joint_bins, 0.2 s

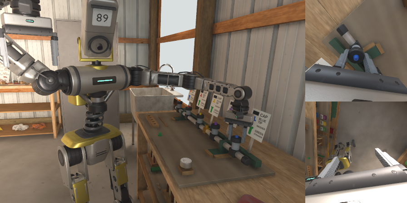R joints 17 137 17 109 -33 103 -154, 256 -311 467, 0 0 -100, 0 -100 0, 110. L joints 85 46 -87 55 88 -87 -71, 557 400 133, 0 0 -100, -98 -18 0, 45. Torso joints 473. Base. Camera 909 -460 499, -71 67 -23, 68 73 2

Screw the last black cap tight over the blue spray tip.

128 128 128 128 128 128 128 255 126 127 132 126 126 127 48 81 128 128 128 128
